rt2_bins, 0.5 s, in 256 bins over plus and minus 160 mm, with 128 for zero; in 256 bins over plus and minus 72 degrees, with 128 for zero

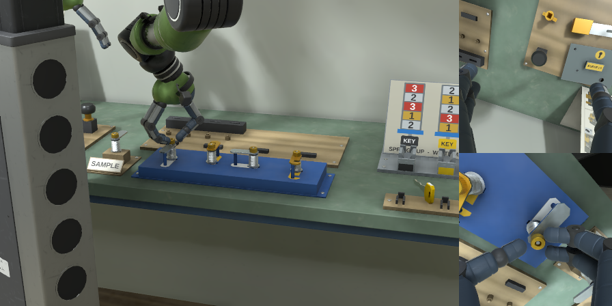R 223 -37 56, -8 3 -100, -93 36 9, 18, tips 0 -18 129, 12 17 130, -12 17 130. L 243 297 216, 8 -12 -99, -57 81 -15, 126, tips 0 75 145, 12 -74 147, -12 -74 147. Base. Camera -737 -1037 552, 70 62 -35, 65 -76 -1

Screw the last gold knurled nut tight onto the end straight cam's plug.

0 128 129 128 128 128 207 219 128 128 128 128 128 128 128 128 128 128 128 128 128 128 128 0 128 128 128 128 128 128 128 128 128 128 128 128
